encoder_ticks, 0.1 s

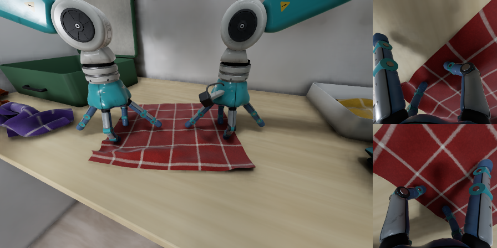R joints 91 30 -98 89 -87 65 -108, 456 -70 813, 0 0 -100, 100 7 0, 50, tips 0 -31 123, 93 0 111, 0 32 123, -96 0 109. L joints 84 52 -95 107 -94 66 80, 429 192 812, 0 0 -100, 99 14 0, 50, tips 0 32 123, 96 0 109, 0 -31 123, -97 0 108. Torso joints 406. Base. Head 4 34. Camera 165 6 1016, 83 6 -56, 7 -100 0
3086,2391,935,3056,1063,2793,814,50,0,-31,123,93,0,111,0,32,123,-96,0,109,3000,2638,968,3261,976,2804,2960,50,0,32,123,96,0,109,0,-31,123,-97,0,108,406,0,0,2048,2094,2436

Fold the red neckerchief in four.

3084,2390,934,3054,1064,2792,812,42,0,-27,123,96,0,108,0,27,123,-96,0,109,2999,2637,967,3260,974,2802,2961,44,0,28,123,96,0,109,0,-28,123,-97,0,108,405,0,0,2048,2094,2435
